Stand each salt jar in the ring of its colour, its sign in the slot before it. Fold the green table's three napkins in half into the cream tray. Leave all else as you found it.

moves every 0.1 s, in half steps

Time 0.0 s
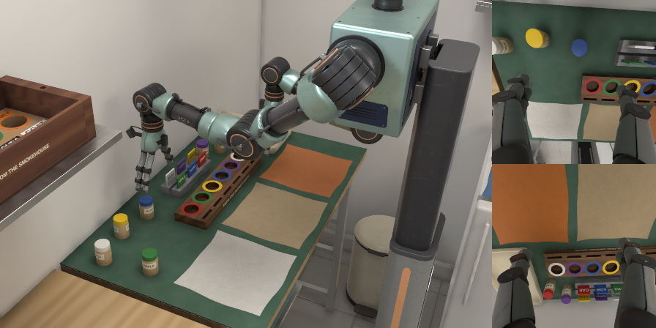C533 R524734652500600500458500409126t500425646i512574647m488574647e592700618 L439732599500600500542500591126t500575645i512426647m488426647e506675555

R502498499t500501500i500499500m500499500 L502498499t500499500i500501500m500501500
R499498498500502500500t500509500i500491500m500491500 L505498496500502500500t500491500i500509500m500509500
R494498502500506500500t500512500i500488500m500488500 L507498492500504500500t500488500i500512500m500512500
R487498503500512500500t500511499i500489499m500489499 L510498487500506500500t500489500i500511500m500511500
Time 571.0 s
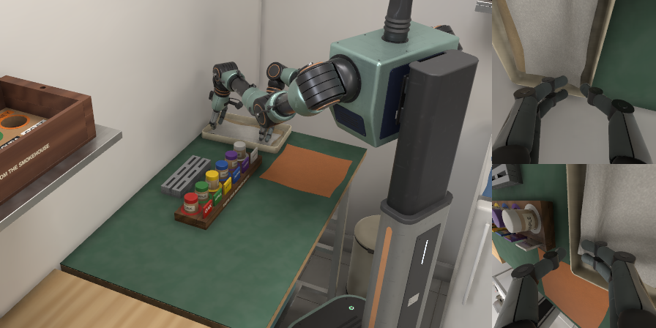C533 R519764710477582447526557578022t500480645i512519647m488519647e592708688 L476760728484596524467518407018t500518646i512483647m488483647e523703643

R502466499494500502500 L502468499
R503462500 L503464500
R504460502497500502500 L504464502
R505460504 L505466504
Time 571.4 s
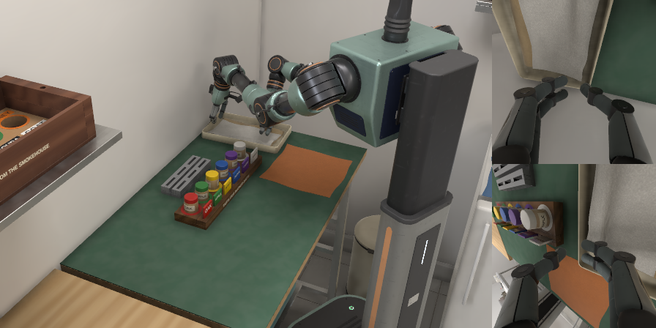C533 R519757711476580445526560576022t500480645i512519647m488519647e592708689 L476754729484596524467518407018t500518646i512483647m488483647e524702644

R504464505 L505468506
R504468505 L505472506
R504476505 L504478505
R504486502 L503488500
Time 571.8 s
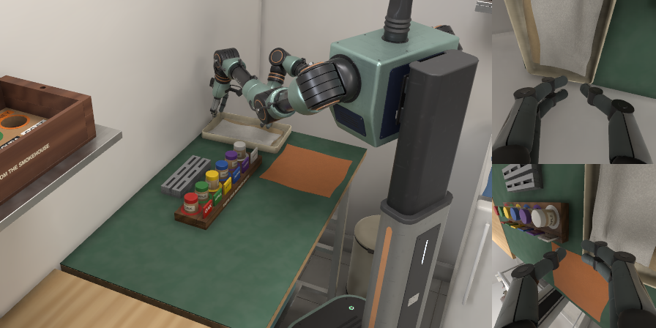C533 R520751712476580445525560576022t500480645i512519647m488519647e592707689 L477749730484596524467518407018t500518646i512483647m488483647e524700646

R503494500
L503498498
hold
Rt500496500i500505500m500504500 L503496498500498500500t500504500i500497500m500496500
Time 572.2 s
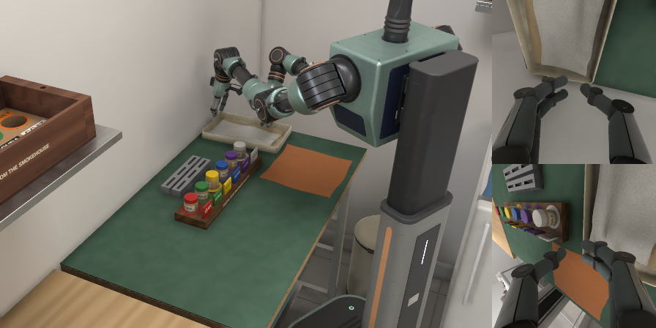C533 R520750712476580444525560576022t500480645i512519647m488519647e592707690 L477748730484596524467518407018t500518646i512482647m488483647e524700646

R506496501502496499500t500492500i500508500m500508500 L500496497500496497500t500510500i500490500m500490500
R508494504502492499500 L499494496500492497500i500491500m500490500
R510490510502486499500 L498490494499486496500
R513490513504480499500 L500488493498482494500
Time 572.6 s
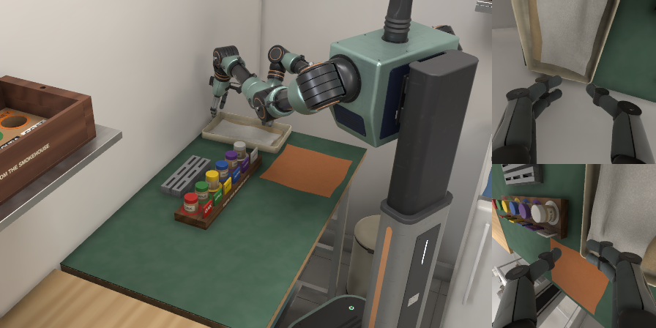C533 R521749714480580444520559578037t500472645i512526647m488527647e591705691 L477747730485596523474518405037t500528646i512474647m488474647e523699646

R516486518504474499500 L498486491500478493500
R519486518506470498500 L499486488498474491500
R520486523506468498500 L499486488500472490500
R517486522507468500500 L499486488498472491500
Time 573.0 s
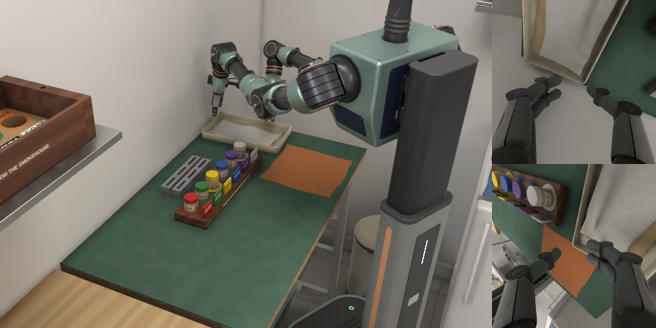C533 R525747719493583444504556583038t500472645i512527647m488527647e589697696 L476745728487597519493518402038t500528646i512473647m488473647e522697647

R517486522507470500500 L499488488498472491500
R517488522510470500500 L499486488497470492500
R515488523511472501500 L500488487495470494500
R515488523512470503500 L501488484495470494500
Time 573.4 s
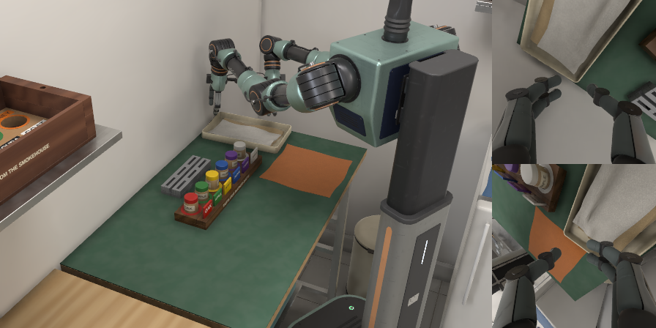C533 R528745724504586450486550585038t500472645i512527647m488527647e586688701 L476743726489598514515515402038t500528646i512473647m488473647e520694648

R515488523512472503500 L502490483495472494500
R515490523514472505500 L503490485495472494500
R515492523514472505500 L505492486494472495500
R517492522514472505500 L506494485494470495500
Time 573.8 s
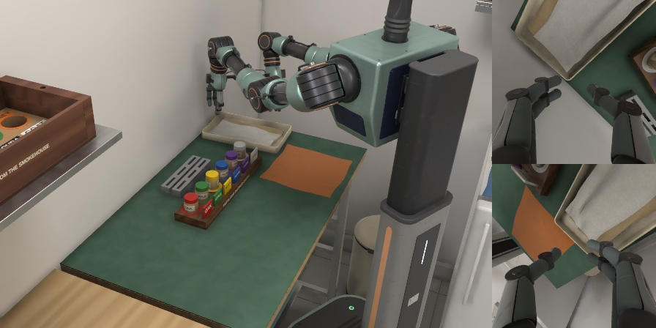C533 R531744730511591459467542585038t500472645i512527647m488527647e585685701 L476742723491599508535510407038t500528646i512473647m488473647e519692648

R515492523512470506500 L508494484495470494500
R513496520512472509500 L511494484497472492500
R510496523511472511500 L513494485497472492500
R505498524511472511500 L515496483497470492500
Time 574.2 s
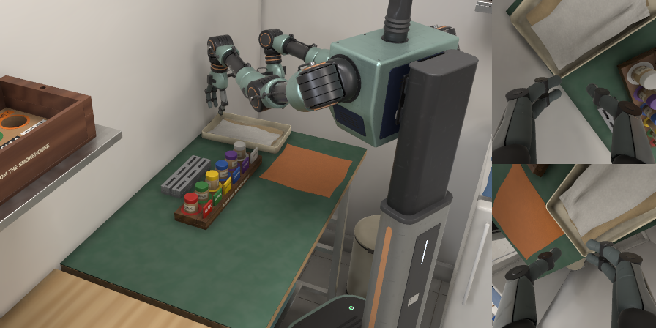C533 R532743736512594469448532579038t500472645i512527647m488527647e585688700 L478741721495600503554506416038t500528646i512473647m488473647e519692649

R502496526509472511500 L518496484497470492500
R503496523509472511500 L518498484497470492500
R504496525511474511500 L519498485497470492500
R503498523511474511500 L519498485498470494500
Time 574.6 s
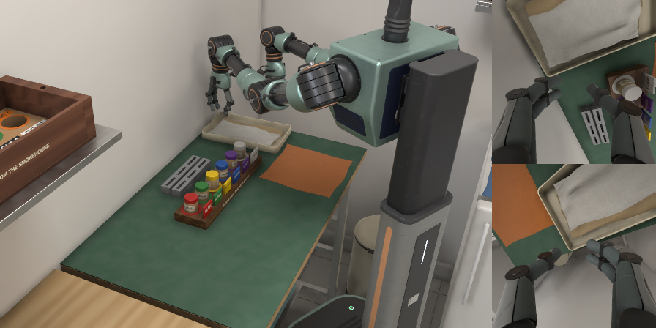C533 R532743741510597478431522569038t500472645i512527647m488527647e586689700 L481741718499600500571501430038t500528646i512473647m488473647e519693648

R501498522511474511500 L520498487501470494500
R501498522511476511500 L520500487501470494500
R500500520511476511500 L519500485501468494500
R500502520511476511500 L519498485502470496500
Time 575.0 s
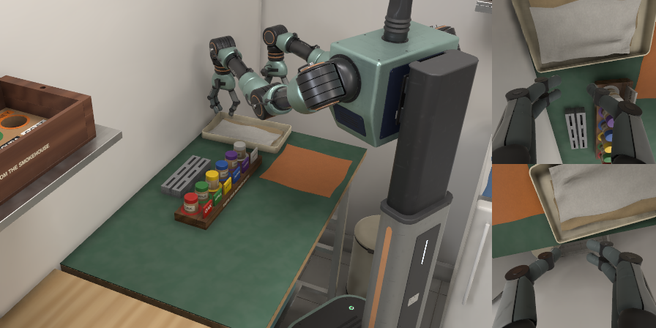C533 R532744746506599486420513559038t500472645i512527647m488527647e587692700 L484741716503600501583498445038t500528646i512473647m488473647e521697646

R499500518510478510500 L520500487502472496500
R499500516509482508500 L518500491500476497500
R500500510506486505500 L514500492500482497500
R502500506504490505500 L511500494500488497500
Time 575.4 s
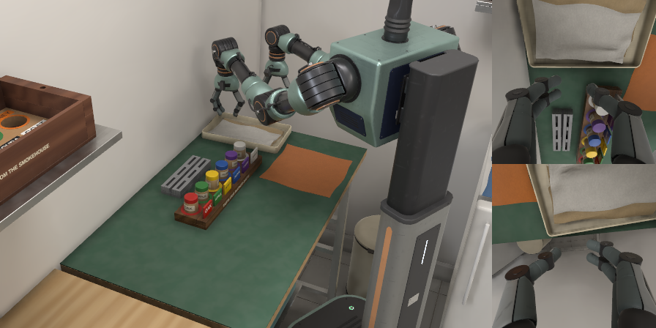C533 R531744750501600493412505547038t500472645i512527647m488527647e588694699 L488742714505600503592497461038t500528646i512473647m488473647e523701645

R501498502 L506500495
hold
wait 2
B494500499
B484499498
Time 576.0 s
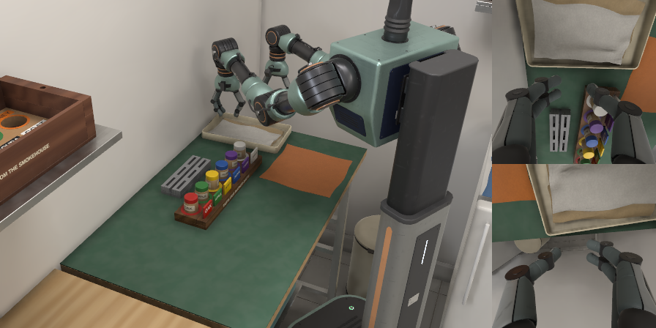C533 R531745750501600493411504546038t500472645i512527647m488527647e589694699 L488742714506600502592496462038t500528646i512473647m488473647e524701644

B472499497
B461499496
B450499494
B443498493
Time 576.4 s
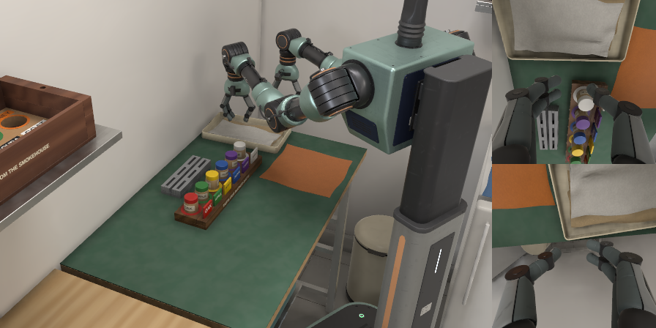C533 R542744740500600493412503547038t500472645i512527647m488527647e599695687 L499742703506600502592496461038t500528646i512473647m488473647e534702633

B437498492
B432498492
B430498492
B429498492
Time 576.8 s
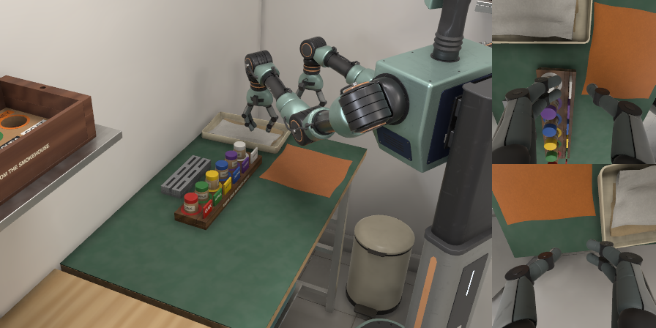C533 R560744722500600493413504549038t500472645i512527647m488527647e618695666 L516742687506600502591496459038t500528646i512473647m488473647e551702614

B432498492
B436498492
B442498493
B450499494
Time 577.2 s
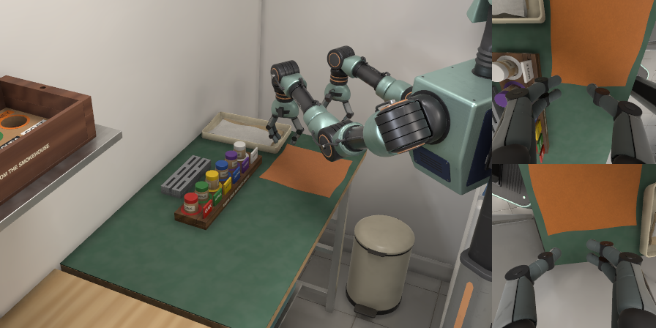C533 R582744699500600493414503551038t500472645i512527647m488527647e636694645 L537741665505600502590496457038t500528646i512473647m488473647e568701594

B459499495
B469499496
B481499497
B491500499
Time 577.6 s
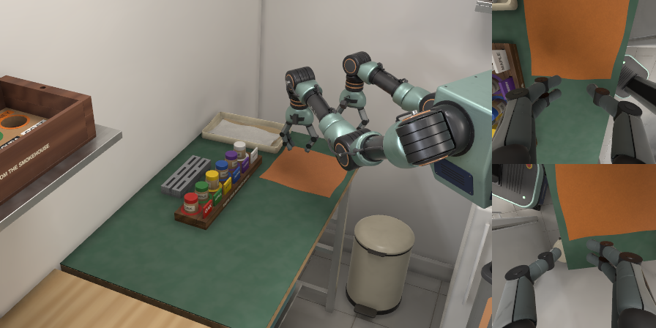C533 R592744688500600494415503552038t500472645i512527647m488527647e645694634 L546741655505600502590496456038t500528646i512473647m488473647e576701584

hold
hold
hold
R504496495
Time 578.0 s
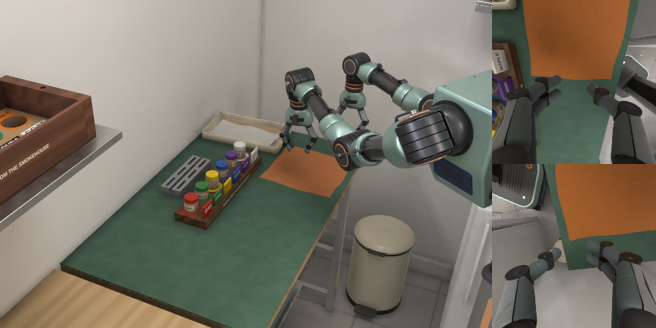C533 R591745689500600493415504552038t500472645i512527647m488527647e645694634 L546742655506600502590496456038t500528646i512473647m488473647e577701583

hold
hold
hold
hold
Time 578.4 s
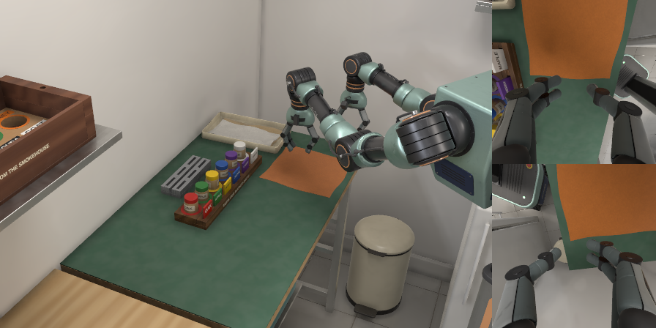C533 R592744688500600493415503552038t500472645i512527647m488527647e645694633 L547742655506600502590496456038t500528646i512473647m488473647e577701583

hold
hold
R502500496 L502502496
R502504496 L502512496
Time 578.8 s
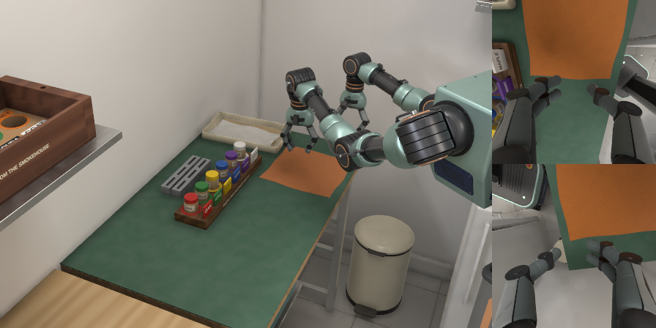C533 R592745689500600493415503552038t500472645i512527647m488527647e645694633 L546742655506600502590496456038t500528646i512473647m488473647e577702583

R502510496 L502522496501500502500
R503514498 L500528497
R503516498 L500534497501500502500
R503516498 L501536494500500503500
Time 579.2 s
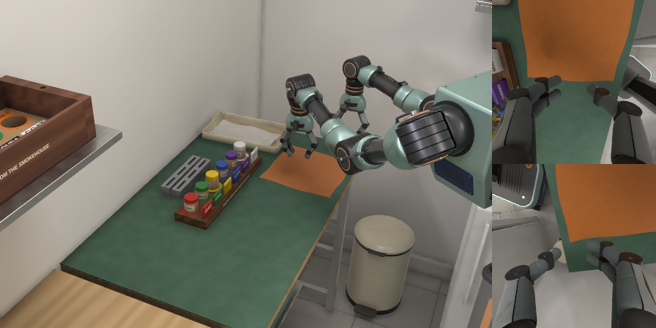C533 R592747688500600493415504552038t500472645i512527647m488527647e646695633 L546748655505600503590497456038t500528646i512473647m488473647e577703582

R503516498 L501538494
R503518498 L500536497501500502500
R502518496 L499536496501500502500
R500516497 L501536494502500503500
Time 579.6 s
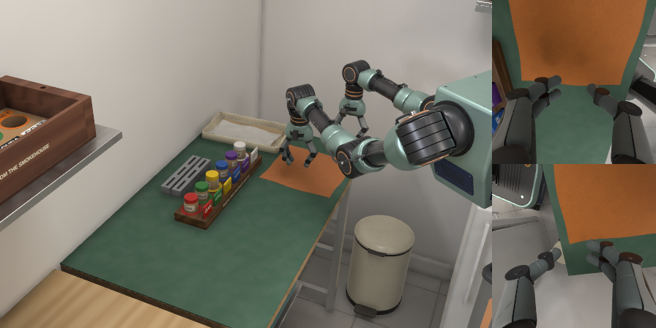C533 R592752689500600493415503552038t500472645i512527647m488527647e646695633 L546756654504600503590498456038t500528646i512473647m488473647e578705581

R502516496 L501536494
R503516498 L502536496
R503518498 L499536496500498503500
R503516498 L499536496
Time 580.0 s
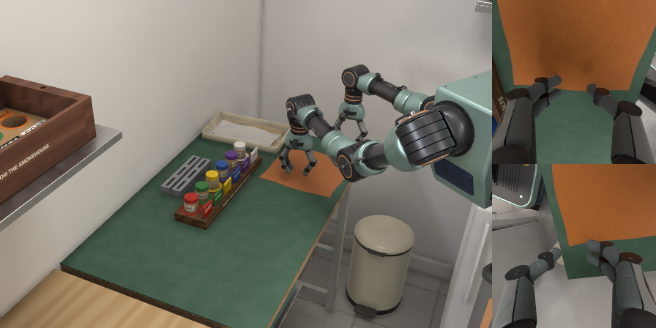C533 R592756688500600493415504552038t500472645i512527647m488527647e646695633 L546764654502600503590500456038t500528646i512473647m488473647e579707579

R502514499 L499536496501500502500
R503514498 L502532496501500502500
R502510496 L502524496
R502506496 L502516496501500502500
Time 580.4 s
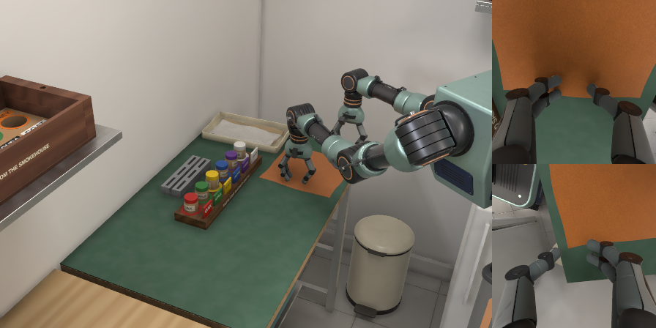C533 R592759689500600493415504552038t500472645i512527647m488527647e646695634 L546770653501600503590501457038t500528646i512473647m488473647e579708579

R502502496
L500500497
hold
R503498498
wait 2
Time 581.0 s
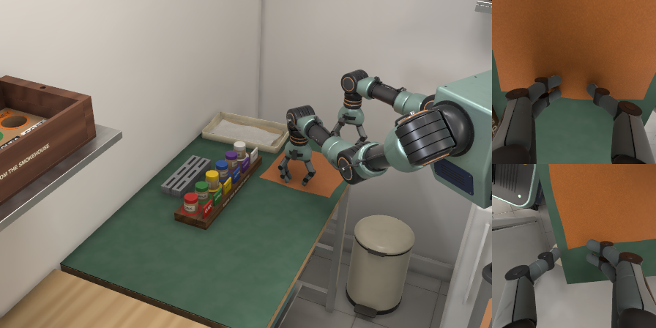C533 R592760689500600493415503552038t500472645i512527647m488527647e646695634 L545772653501600504590501456038t500528646i512473647m488473647e579708578

hold
R505496496
hold
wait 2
L502500499
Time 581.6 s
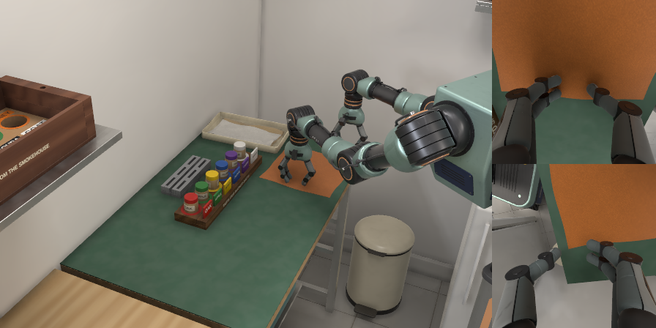C533 R592759688500600493415503552038t500472645i512527647m488527647e646695634 L545772653501600504590501456038t500528646i512473647m488473647e579708578

L502504499
L503506498
L502508496
L502510496
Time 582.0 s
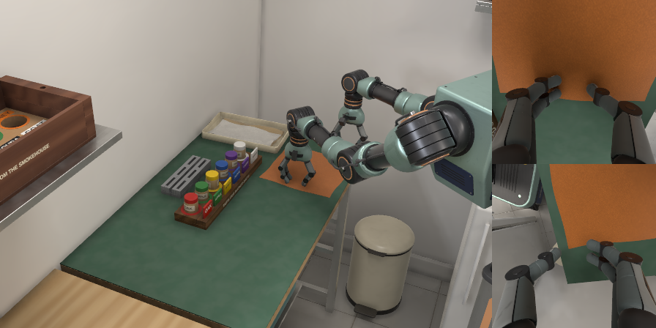C533 R592759688500600493415503552038t500472645i512527647m488527647e646695634 L546773654501600504590501456038t500528646i512473647m488473647e578708579

L500510497
hold
hold
hold
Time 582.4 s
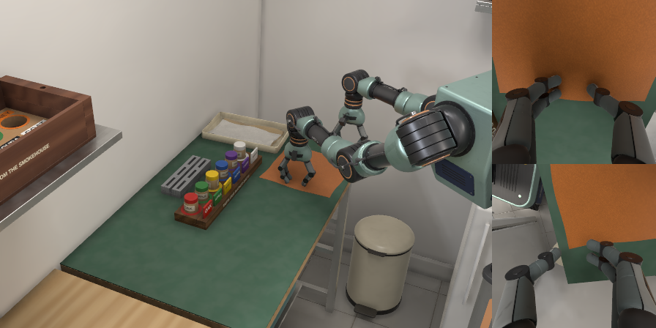C533 R592759688500600493415503552038t500472645i512527647m488527647e646695634 L545773654501600504590501456038t500528645i512473647m488473646e578707579

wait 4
L502510496500500500500
Lm500500501
L502508496
hold
L502510496
hold
hold
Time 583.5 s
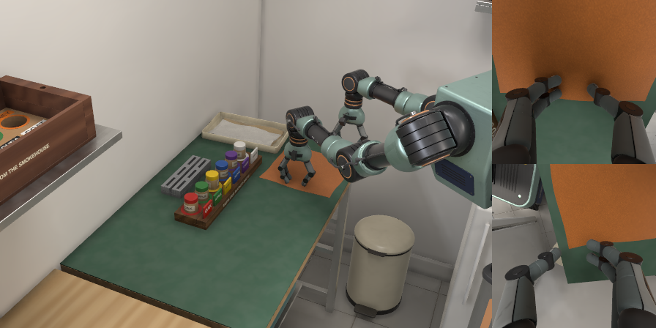C533 R592759688500600493415503552038t500472645i512527647m488527647e646695634 L545773654501600504590501456038t500529646i512473647m488474647e578707579

Lt500496500i500504500m500504500
Lt500495500i500505500m500505500
Li500505500
Lt500499500i500505500m500505500
Lt500493498i500503499m500505499
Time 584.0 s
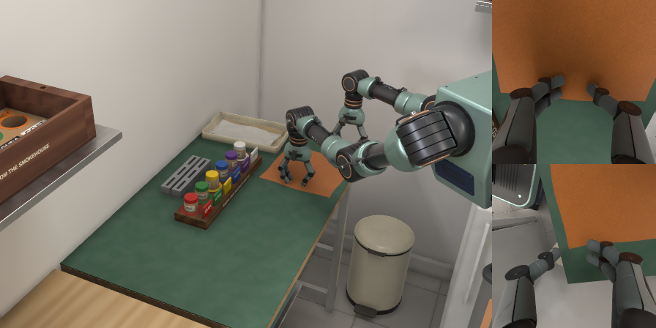C533 R592759688500600493415503552038t500472645i512527647m488527647e646695634 L545773654501600504590501456034t500528646i512479647m488474647e578707579

L504510495499500498500t500484495i500509497m500512497
Lt500476491i500515494m500518494
R502498499 Lt500479491i500515494m500520494
L508506494t500488496i500510497m500515496
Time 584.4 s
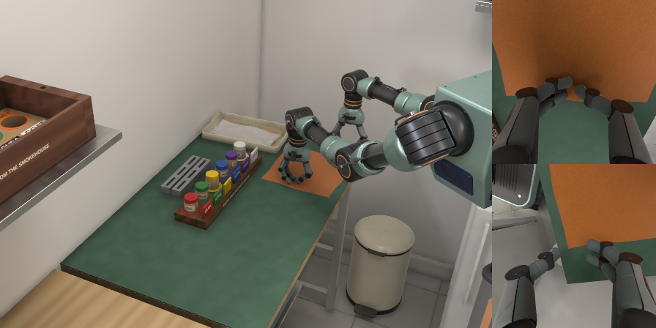C533 R592759689500600493415504552038t500472645i512527647m488527647e646695634 L545774654501600504590501456006t500509640i512490643m488484644e577707579

Lt500514507i500488505m500493504
Lm500486506
Lm500484506
Lt500510503i500491502m500485505
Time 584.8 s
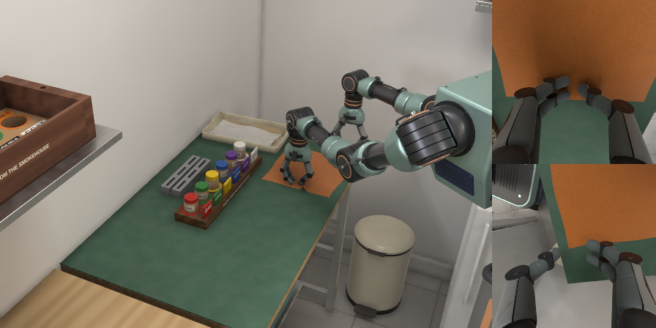C533 R592759688500600493415503552038t500472645i512527647m488527647e646695634 L546773654501600504590500456013t500515643i512484645m488486645e578707579

Lt500509503i500494502m500486505
L499500498t500507503i500495502m500486505
Lt500507502m500486504
L499502498m500486504
